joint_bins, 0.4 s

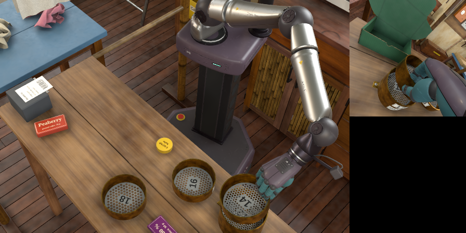R joints -76 68 -51 52 2 62 83, 544 472 151, 13 -4 -99, 87 -48 13, 0, tips 15 45 123, 16 58 125, 4 52 124, -13 51 122, -29 53 109. Torso joints 720. Camera 1179 531 1212, -54 -32 -78, -53 85 1

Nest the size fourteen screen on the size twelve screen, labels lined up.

128 128 128 129 128 128 128 0 128 128 128 128 128 128 128 128 128 128 128 128 128 128 128 128
